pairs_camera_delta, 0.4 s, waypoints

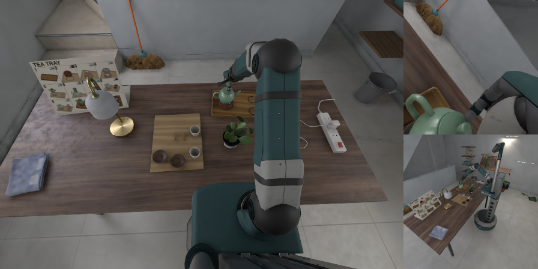R 145 -263 959, 10 48 87, -17 -86 49, 14, tips 15 26 124, 15 67 126, 7 43 69. Base. Head 0 60. Camera 848, 0 -50 -87

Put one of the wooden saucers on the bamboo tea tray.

position x=+0 y=-1 z=-1 grip=+4 thumb thumb_x=+0 thumb_y=-5 thumb_z=+0 index index_x=+0 index_y=+4 index_z=+0 middle middle_x=-1 middle_y=+0 middle_z=+5 | base forward=+0 left=+0 turn_left=+0.0
